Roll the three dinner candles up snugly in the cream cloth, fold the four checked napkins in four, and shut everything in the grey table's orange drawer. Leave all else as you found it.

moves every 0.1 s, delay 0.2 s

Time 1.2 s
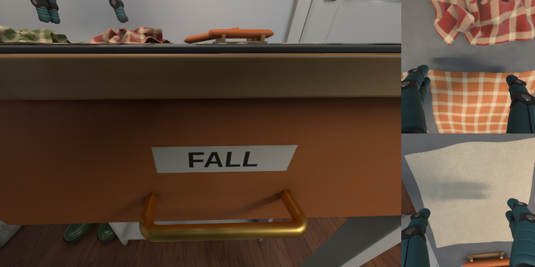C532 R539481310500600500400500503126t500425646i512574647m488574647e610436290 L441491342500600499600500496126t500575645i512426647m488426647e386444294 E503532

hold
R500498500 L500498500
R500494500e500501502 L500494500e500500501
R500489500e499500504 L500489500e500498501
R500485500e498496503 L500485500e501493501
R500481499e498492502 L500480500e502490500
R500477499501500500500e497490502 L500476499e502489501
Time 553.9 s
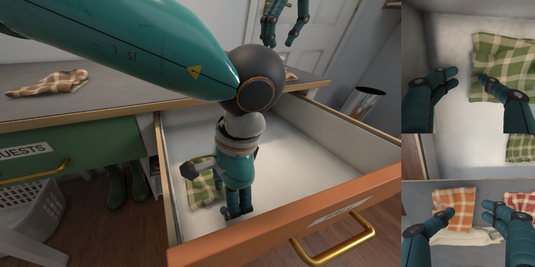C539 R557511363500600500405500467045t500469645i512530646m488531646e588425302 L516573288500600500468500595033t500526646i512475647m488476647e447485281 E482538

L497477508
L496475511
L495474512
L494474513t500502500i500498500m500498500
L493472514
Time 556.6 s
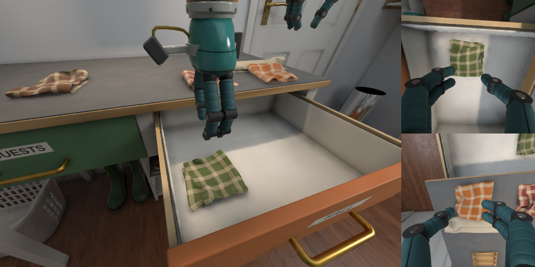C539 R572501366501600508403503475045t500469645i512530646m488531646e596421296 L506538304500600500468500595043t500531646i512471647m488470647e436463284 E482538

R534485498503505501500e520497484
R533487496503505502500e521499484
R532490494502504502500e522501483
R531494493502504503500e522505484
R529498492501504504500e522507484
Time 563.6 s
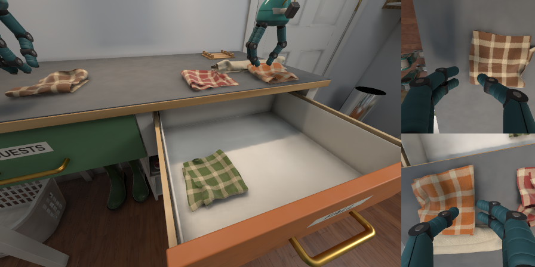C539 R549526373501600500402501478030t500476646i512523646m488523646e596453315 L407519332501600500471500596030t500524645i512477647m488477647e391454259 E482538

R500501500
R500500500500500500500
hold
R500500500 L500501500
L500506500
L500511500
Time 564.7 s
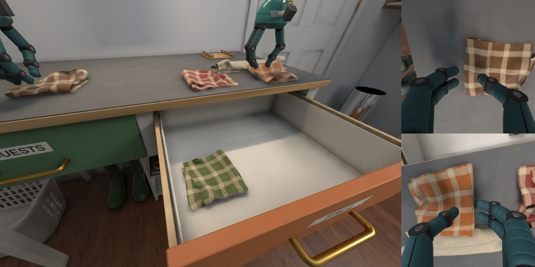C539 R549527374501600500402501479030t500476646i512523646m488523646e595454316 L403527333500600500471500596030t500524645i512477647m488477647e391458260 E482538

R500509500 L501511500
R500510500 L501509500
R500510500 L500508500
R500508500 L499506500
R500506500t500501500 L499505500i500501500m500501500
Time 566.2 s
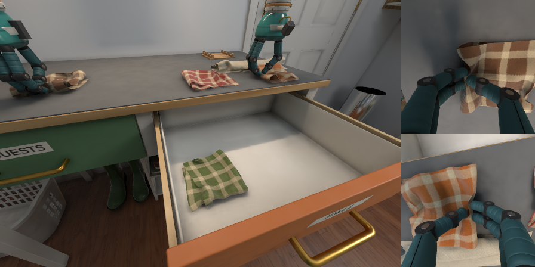C539 R551534374501600500402501479000t500493640i512510643m488510643e595457316 L403535335500600500472500596000t500505639i512492643m488492643e393463262 E482538

R502500501t500511495 Lt500489495i500512495
R502500501t500512495 L499501502i500513495m500512495
R502500500t500512494i500489495m500489496 L500501502t500488495m500513495
Rt500512494i500488495 L500501502
Rt500513493m500487495 Lt500488494i500514494
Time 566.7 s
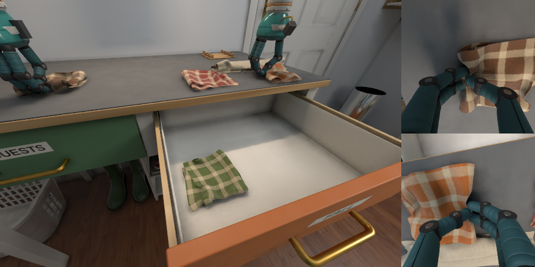C539 R552534375500600500402500479000t500497640i512507643m488507643e595457316 L402535336500600500472500596000t500504640i512492644m488493644e394463263 E482538

Ri500487495 Lt500487493i500515493m500515493
hold
Rt500514492i500487494m500487494
Ri500487494
R500500501
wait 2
R501496500 L499497501
R502492499 L499493502
R503488498 L499489503
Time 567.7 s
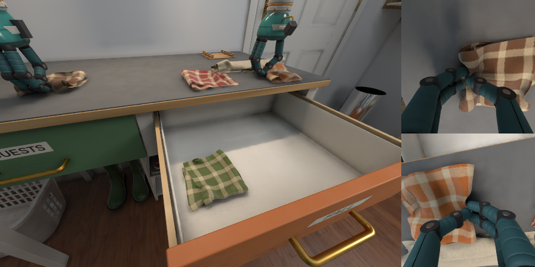C539 R552534375501600500402501479000t500497641i512507644m488507644e596457316 L402534336500600500472500596000t500503640i512492644m488493644e394463263 E482538

R503486497m500487494 L500486503i500515493
R504486498 L500485502
R504488498 L500487502
R503489498t500515492 L500489502
R501491499i500487494 L500491502
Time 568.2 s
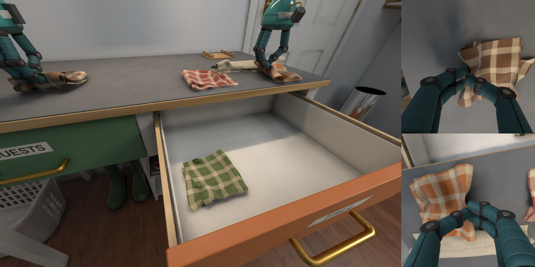C539 R554527374500600500402501479000t500497641i512506644m488506644e598454314 L402528338500600500472500596000t500503641i512493645m488493645e395460263 E482538

hold
R501499500i500486493m500486493
L500500500
hold
hold
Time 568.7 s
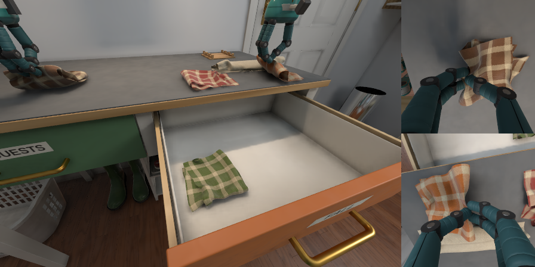C539 R554524373501600500402501478000t500497641i512507645m488507644e599452314 L402525338500600500472500596000t500503641i512493645m488493645e395458264 E482538

hold
R501496499 L500496500
R501492498 L500492501
R502488497 L500488501
R503486497 L500486501
R503485497 L500484501
R502485497 L500484501
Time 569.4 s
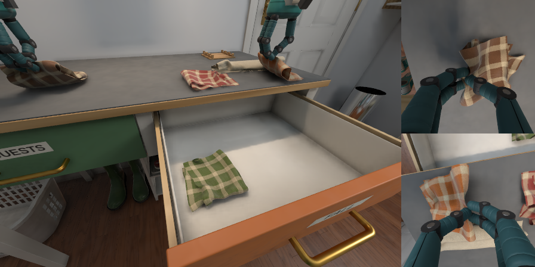C539 R555521372501600500402501479000t500497641i512507645m488507644e600451313 L402522338500600500472500596000t500503641i512493645m488493645e396457264 E482538

R503485498 L500486501
R503486497 L500486501
R502489497 L500489501
R501492498 L500492501
L500495501
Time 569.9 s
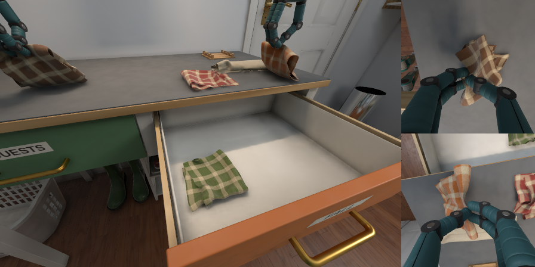C539 R557513371501600500402501479000t500497641i512507645m488507644e602448311 L402513339500600500472500596000t500503641i512493645m488493645e396453264 E482538

hold
hold
hold
R501495499e500493499 L501498500
R503489498500499500500e502492497 L501495500
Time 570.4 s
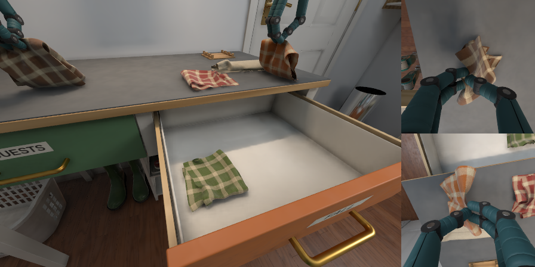C539 R557511371501600500402501479000t500497641i512507645m488507644e603447311 L402511339500600500472500596000t500503641i512493645m488493645e397452265 E482538

R503484497 L501492499
R503484496 L501492499
R504481496500499500500 L501490500
R505483495 L501490500
R505486494500498500500 L501490500
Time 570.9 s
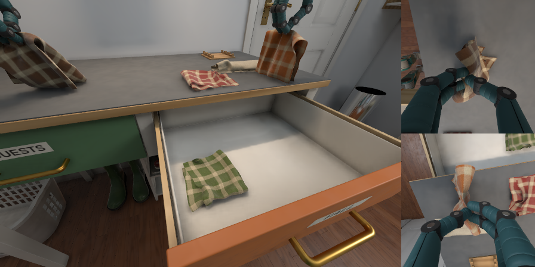C539 R558505369501600500403501478000t500497641i512507645m488507644e604444309 L402508339500600500472500596000t500503641i512493645m488493645e397451264 E482538

R505490494 L500491499
R507494491499499500500 L500493499
R509496488499498500500 L501495500
R512497485500498500500 L501497500
R513498481500497500500
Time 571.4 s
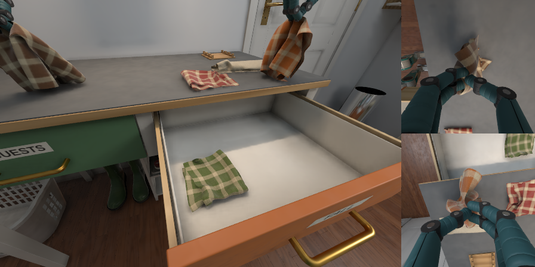C539 R562498365501600500403500475000t500497641i512507645m488507644e608442306 L403503339500600500472500596000t500503641i512493645m488493645e397449264 E482538

R515498478500497500500
R516498477500498500500
R516499477500498500500
R515499478499498500500
R514499480499498500500
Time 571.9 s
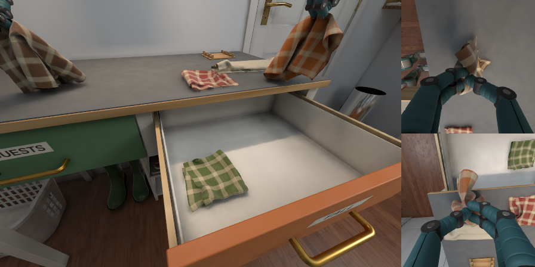C539 R570497354500600500404501470000t500497641i512507645m488507644e617440297 L403503339500600500472500596000t500503641i512493645m488493645e397448264 E482538

R513500482
R511502484
R510505486
R510508488
R509510488
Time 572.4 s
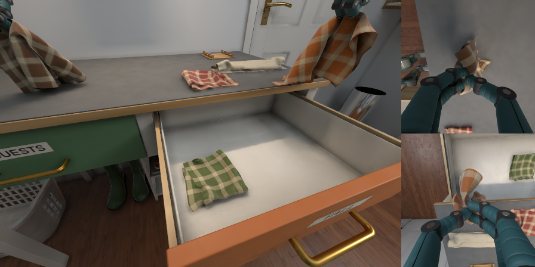C539 R577498344500600500405500468000t500497641i512507645m488507644e625439287 L403503339500600500472500596000t500503641i512493645m488493645e397448264 E482538

R508512489
R508512490
R507510492
R505508494
hold
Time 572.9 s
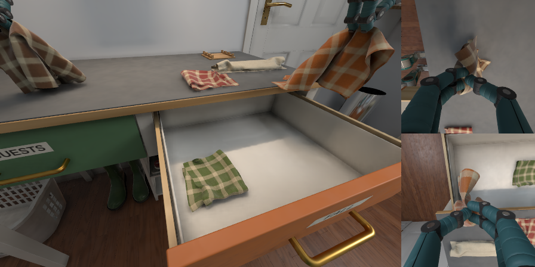C539 R582503339500600500405500468000t500497641i512507645m488507644e629439281 L403503339500600500472500596000t500503641i512493645m488493645e397448264 E482538

hold
hold
R500500500
hold
E486493
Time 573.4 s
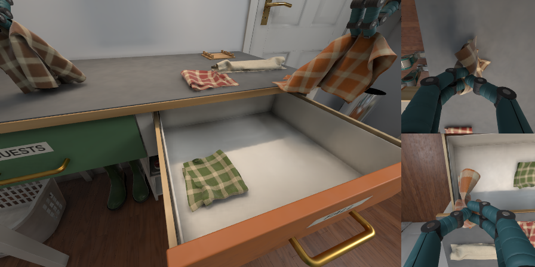C539 R583505337500600499405500468000t500497641i512507645m488507644e630439279 L403503339500600500472500596000t500503641i512493645m488493645e397448264 E482538

E458479
E425462
E402451
E398449
E415458
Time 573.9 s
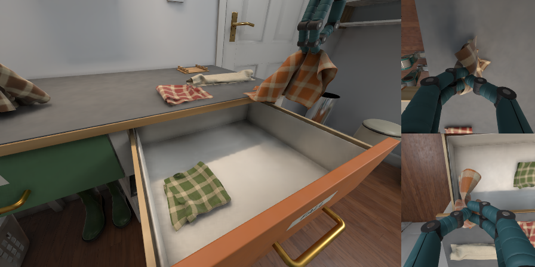C534 R562505342500600499410500457000t500497641i512507645m488507644e616438290 L383502322500600500460500592000t500503641i512493645m488493645e387448247 E471532

E447473
hold
hold
hold
hold
